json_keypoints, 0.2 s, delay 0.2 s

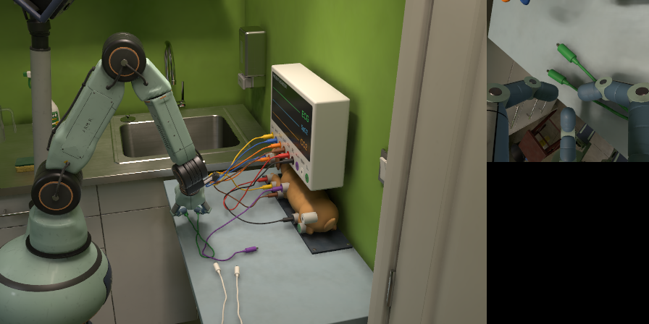R 330 136 50, 6 60 -80, -8 -79 -60, 25, tips 0 -20 133, 18 10 133, -18 11 133. Camera 130 -1302 887, 23 88 -43, 97 -25 -1
{"arm": {"points": [322.4, 64.5, 145.9, 332.0, 154.5, 63.9, 328.1, 118.5, 36.5], "thumb": [0.0, -20.4, 132.6], "index": [18.2, 10.3, 132.7], "middle": [-17.8, 10.6, 132.7]}}

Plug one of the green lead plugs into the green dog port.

{"arm": {"points": [315.7, 96.5, 129.6, 325.8, 185.5, 46.7, 321.6, 149.5, 19.7], "index": [18.7, 10.9, 132.6], "middle": [-18.4, 10.9, 133.2]}}
